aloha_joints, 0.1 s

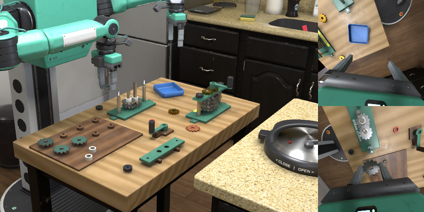R joints 92 39 -89 123 -87 91 0, 457 -118 136, 1 0 -100, 99 -10 1, 49. L joints 107 72 -93 127 -78 96 -69, 436 329 203, 1 -1 -100, -82 58 -2, 110. Torso joints 621. Base. Camera 1488 -1197 699, -55 74 -40, 80 60 1
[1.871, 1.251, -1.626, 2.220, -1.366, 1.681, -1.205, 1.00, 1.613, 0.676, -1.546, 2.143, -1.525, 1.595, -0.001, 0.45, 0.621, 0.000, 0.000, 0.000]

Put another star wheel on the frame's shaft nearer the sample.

[1.872, 1.252, -1.625, 2.220, -1.363, 1.682, -1.206, 1.00, 1.642, 0.533, -1.544, 2.071, -1.499, 1.590, 0.131, 0.38, 0.620, 0.000, 0.000, 0.000]
